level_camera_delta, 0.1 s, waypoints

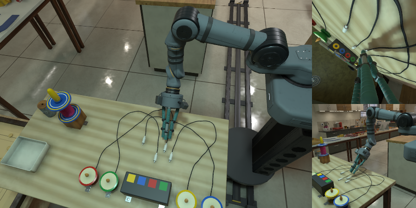R -11 807 364, -18 64 -75, 15 77 62, 20. Base. Camera 855, -6 83 56, 100 7 0

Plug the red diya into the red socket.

R499509487500497500500 B500500500
